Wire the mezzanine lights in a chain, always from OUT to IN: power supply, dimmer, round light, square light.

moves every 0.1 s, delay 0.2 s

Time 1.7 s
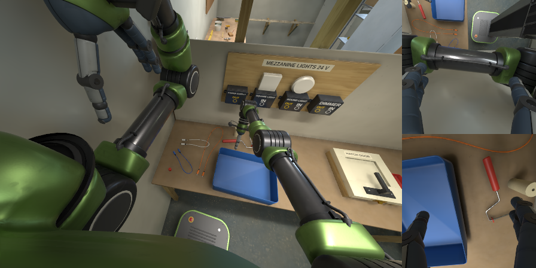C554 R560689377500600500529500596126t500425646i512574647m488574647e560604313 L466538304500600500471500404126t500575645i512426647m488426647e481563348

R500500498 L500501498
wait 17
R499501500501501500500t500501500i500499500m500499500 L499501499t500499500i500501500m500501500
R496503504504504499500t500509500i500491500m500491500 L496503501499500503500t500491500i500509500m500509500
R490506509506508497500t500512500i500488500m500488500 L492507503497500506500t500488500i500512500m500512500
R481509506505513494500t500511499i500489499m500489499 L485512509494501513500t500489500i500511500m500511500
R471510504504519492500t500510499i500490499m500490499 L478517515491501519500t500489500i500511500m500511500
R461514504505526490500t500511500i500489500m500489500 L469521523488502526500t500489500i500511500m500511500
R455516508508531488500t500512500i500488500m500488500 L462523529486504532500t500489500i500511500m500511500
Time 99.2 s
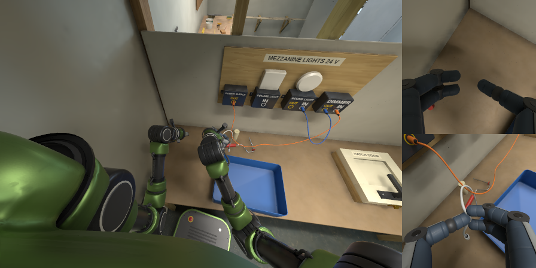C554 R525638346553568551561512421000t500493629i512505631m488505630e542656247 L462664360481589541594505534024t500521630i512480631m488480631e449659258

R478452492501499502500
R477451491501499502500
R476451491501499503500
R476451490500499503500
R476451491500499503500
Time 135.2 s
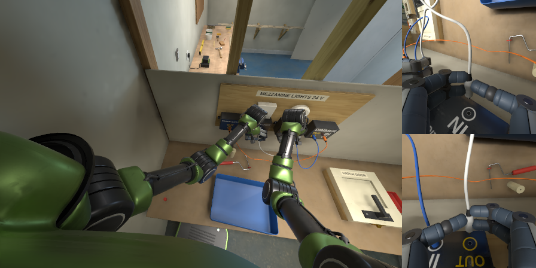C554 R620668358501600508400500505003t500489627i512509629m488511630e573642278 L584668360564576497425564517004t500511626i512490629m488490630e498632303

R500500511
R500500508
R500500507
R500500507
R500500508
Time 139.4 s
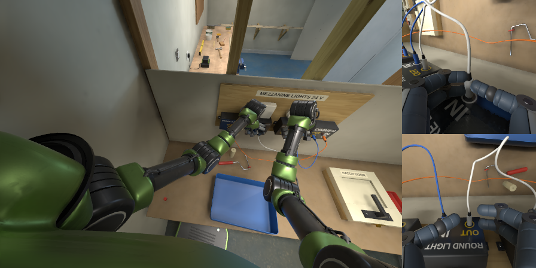C554 R620653355501600509400500505024t500479630i512520630m488520630e575640281 L585668371564577498425564517004t500511626i512490630m488490630e501625310

hold
R499502502
R499502503
hold
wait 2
R500501501 L499500504500501500500t500485490i500514492m500515491
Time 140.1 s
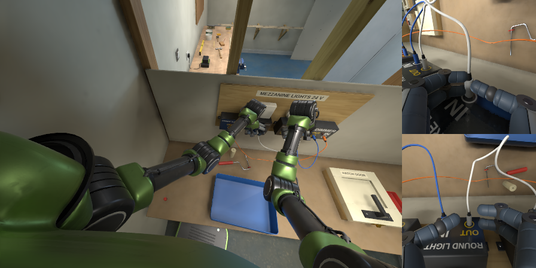C554 R620653355501600509400500505024t500479630i512520630m488520630e575640281 L585668371564577498425564517004t500511626i512490630m488490630e501625310

L499500502499503500500t500485489i500514491m500516490
Li500515491
L499500504
L500500505
L500500506
R499501500 L500500507
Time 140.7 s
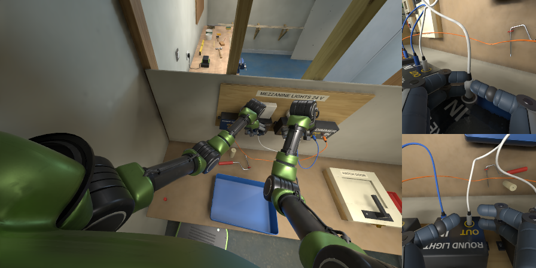C554 R620653355501600509400500505024t500479630i512520630m488520630e575640281 L585668370564577495425564519003t500510626i512490630m488490630e501625310

L500500508
L500500509
L500500508
hold
hold
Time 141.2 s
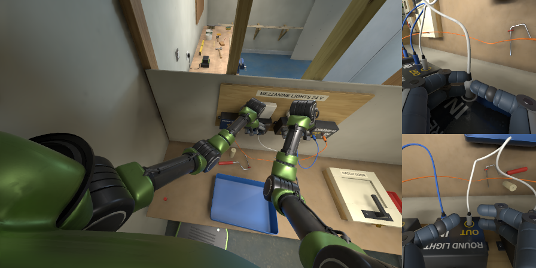C554 R620653355501600509400500505024t500479630i512520630m488520630e575640281 L585668371564577495425564519003t500510625i512490630m488490630e501624311

hold
hold
L499500502
L499500498t500486491i500514492m500515491
L499500498
L499500498
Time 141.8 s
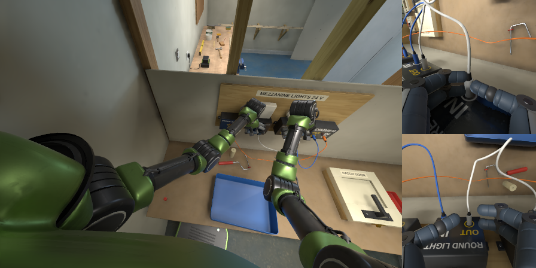C554 R620653355501600509400500505024t500479630i512520630m488520630e575640281 L585668372564577496425563519003t500510625i512490630m488490630e501624311

hold
hold
hold
hold
L499500499500501500500t500487492i500513492m500514491
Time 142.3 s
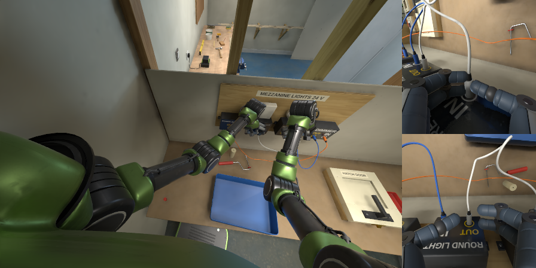C554 R620653355501600509400500505024t500479630i512520630m488520630e575640280 L585668371564577496425564519003t500510626i512490630m488490630e501625310

R499500496 Lt500489493i500511493m500512492
R498499490501499500500 Lt500497498i500503497m500504496
R497497479502499499500 Lt500507503i500494500m500494500
R495496465503498499500 Lt500510503i500491500m500491500
R493494452503497498500 Lt500511504i500490501m500490501
R492493441504496498500 Lt500507502i500494500m500494500
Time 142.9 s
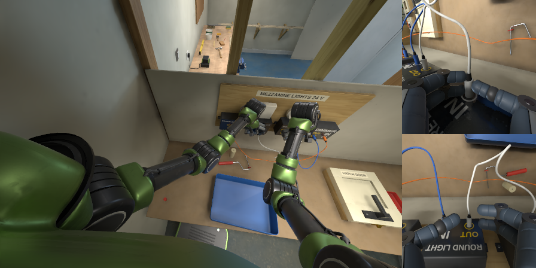C554 R619652351501599510400501504024t500479630i512520630m488520630e574641278 L585668370564577495425564519010t500514627i512487630m488487630e501625310

R492492438505495497500 L498499499t500502501i500498500m500498500
R492492441505496498500 L497497498
R493494452503497498500 L493494497t500499500
R494496466502498499500 L490490496
R496498479501498499500 L485486493
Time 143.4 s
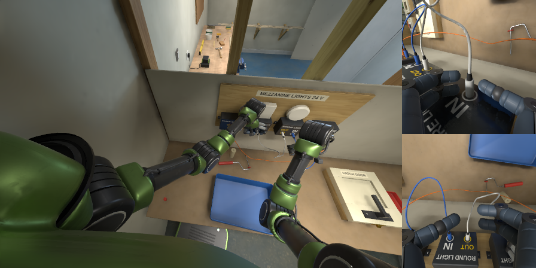C554 R616649327504598518400504498024t500479630i512520630m488520630e569652260 L585667370564577495425564519025t500522630i512480630m488480630e501625310

L482482487
L481480479500500499500
L483478471501500498500
L489480464503500496500
L498481459505501494500
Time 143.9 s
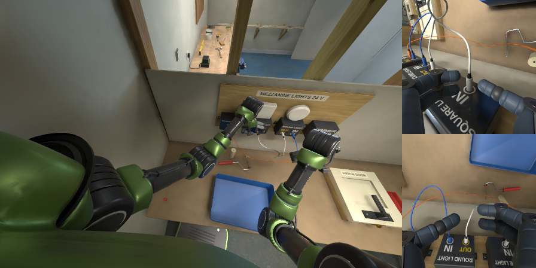C554 R615648320504598519400505496024t500479630i512520630m488520630e567654253 L578660365564576496426564519024t500521630i512480630m488480630e497630307

L506483454507501492500
L510485448507501491500
L506491443505500491500
L498500441502500492500
L487510445500499494500
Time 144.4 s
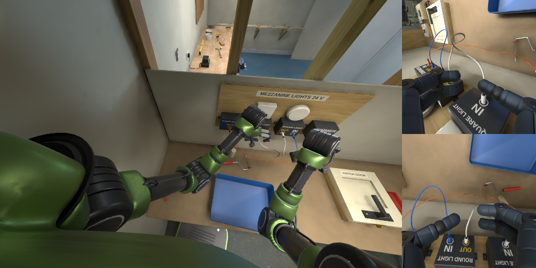C554 R616648320504598519400505496024t500479630i512520630m488520630e567654253 L579652346572570502432569525024t500521630i512480630m488480630e492640295

L478519453499499495500
L477522466499498495500
L483519479501499494500
L491512490502499494500
hold
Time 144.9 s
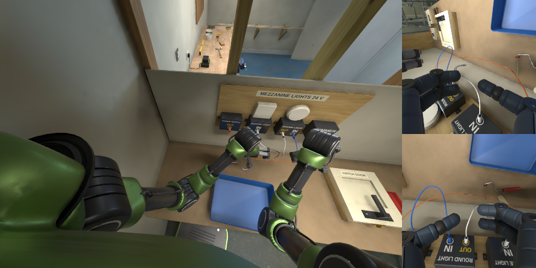C554 R616648320504598519400505496024t500479630i512520630m488520630e567654254 L573657326578563504438575524024t500521630i512480630m488480630e480651280

hold
hold
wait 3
R499500498
R499500497 L498501499
R499500497
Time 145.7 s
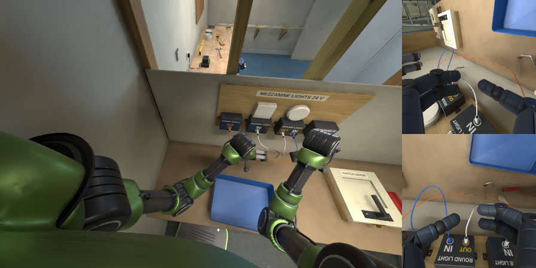C554 R616648320504598519400505496024t500479630i512520630m488520630e567654254 L572659325580559505441577525024t500521630i512480630m488480630e474654276

hold
hold
L499500499
hold
hold
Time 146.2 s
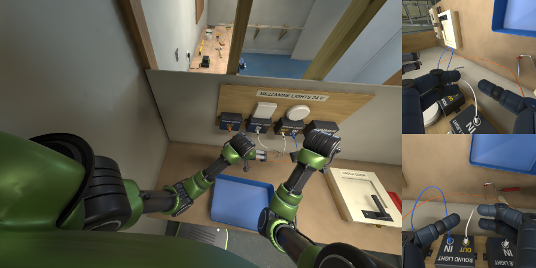C554 R616648320504598519400505496024t500479630i512520630m488520630e567654253 L572659325580559505441577525024t500521630i512480630m488480630e474654276

hold
hold
hold
hold
hold
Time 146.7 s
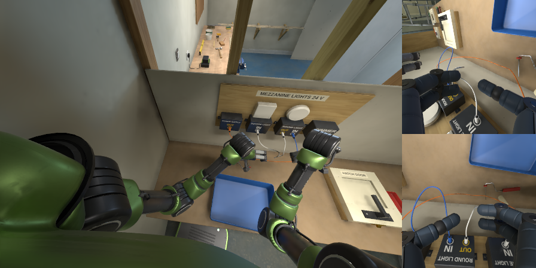C554 R616648320504598519400505496024t500479630i512520630m488520630e567654253 L572659325580560505441577525024t500521630i512480630m488480630e474654276

done
